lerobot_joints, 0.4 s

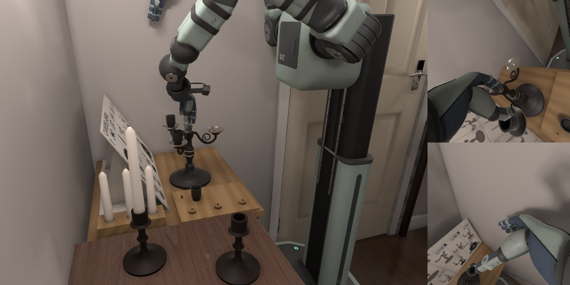R joints 171 -1 14 95 38 -50 67, 517 -205 539, 32 33 -89, 20 -94 -28, 81, tips 13 -10 103, 18 89 104, 3 90 105, -11 90 102. L joints 124 9 24 99 -14 -34 -93, 436 23 226, 0 0 -100, 32 95 0, 46, tips 13 -10 104, 20 -69 106, 5 -69 105, -8 -34 55. Torso joints 805. Base. Camera 515 884 515, -16 -91 -38, -98 18 -1
{"right_j1.pos": 170.5, "right_j2.pos": -1.3, "right_j3.pos": 14.0, "right_j4.pos": 95.2, "right_j5.pos": 38.0, "right_j6.pos": -50.2, "right_j7.pos": 67.4, "right_grip.pos": 100, "right_thumb_x.pos": 12.5, "right_thumb_y.pos": -10.4, "right_thumb_z.pos": 103.3, "right_index_x.pos": 17.8, "right_index_y.pos": 89.0, "right_index_z.pos": 104.3, "right_middle_x.pos": 3.3, "right_middle_y.pos": 89.6, "right_middle_z.pos": 105.3, "right_ring_x.pos": -10.6, "right_ring_y.pos": 89.9, "right_ring_z.pos": 102.2, "left_j1.pos": 123.9, "left_j2.pos": 9.0, "left_j3.pos": 24.0, "left_j4.pos": 99.5, "left_j5.pos": -14.2, "left_j6.pos": -33.9, "left_j7.pos": -93.3, "left_grip.pos": 57, "left_thumb_x.pos": 12.9, "left_thumb_y.pos": -10.3, "left_thumb_z.pos": 104.5, "left_index_x.pos": 19.6, "left_index_y.pos": -68.5, "left_index_z.pos": 105.5, "left_middle_x.pos": 5.3, "left_middle_y.pos": -68.7, "left_middle_z.pos": 105.0, "left_ring_x.pos": -8.2, "left_ring_y.pos": -34.0, "left_ring_z.pos": 55.2, "t1.pos": 805.1, "forward.pos": 0.0, "left.pos": 0.0, "turn_left.pos": 0.0}

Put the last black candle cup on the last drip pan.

{"right_j1.pos": 170.1, "right_j2.pos": -1.5, "right_j3.pos": 13.9, "right_j4.pos": 94.8, "right_j5.pos": 38.0, "right_j6.pos": -50.3, "right_j7.pos": 67.3, "right_grip.pos": 100, "right_thumb_x.pos": 12.5, "right_thumb_y.pos": -10.3, "right_thumb_z.pos": 103.3, "right_index_x.pos": 17.8, "right_index_y.pos": 89.0, "right_index_z.pos": 104.3, "right_middle_x.pos": 3.3, "right_middle_y.pos": 89.6, "right_middle_z.pos": 105.3, "right_ring_x.pos": -10.6, "right_ring_y.pos": 89.9, "right_ring_z.pos": 102.2, "left_j1.pos": 123.5, "left_j2.pos": 12.8, "left_j3.pos": 20.3, "left_j4.pos": 116.6, "left_j5.pos": -13.3, "left_j6.pos": -12.1, "left_j7.pos": -92.4, "left_grip.pos": 56, "left_thumb_x.pos": 12.8, "left_thumb_y.pos": -9.8, "left_thumb_z.pos": 104.5, "left_index_x.pos": 19.6, "left_index_y.pos": -68.4, "left_index_z.pos": 105.5, "left_middle_x.pos": 5.3, "left_middle_y.pos": -68.5, "left_middle_z.pos": 105.0, "left_ring_x.pos": -8.2, "left_ring_y.pos": -33.9, "left_ring_z.pos": 54.8, "t1.pos": 805.0, "forward.pos": 0.0, "left.pos": -0.1, "turn_left.pos": 0.0}
